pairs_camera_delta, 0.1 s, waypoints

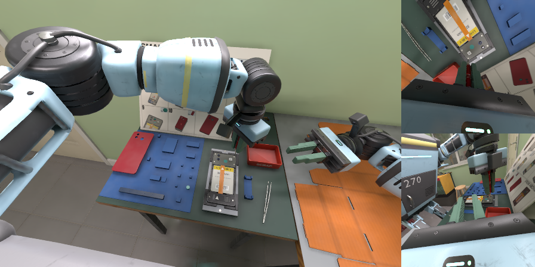R 240 53 396, -98 13 -12, -18 -74 65, 20. L 108 38 459, 0 66 75, -52 -64 56, 10. Base. Head 9 49. Camera 443, 0 -66 -75

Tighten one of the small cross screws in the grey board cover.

R: position x=+0 y=+0 z=+0 rotation rx=+0.0 ry=-0.1 rz=+0.1 | L: position x=+0 y=+0 z=+0 rotation rx=-0.1 ry=-28.4 rz=-32.2 grip=-10 | base forward=+0 left=+0 turn_left=+0.0 | head pan=+0.8 tilt=-0.6
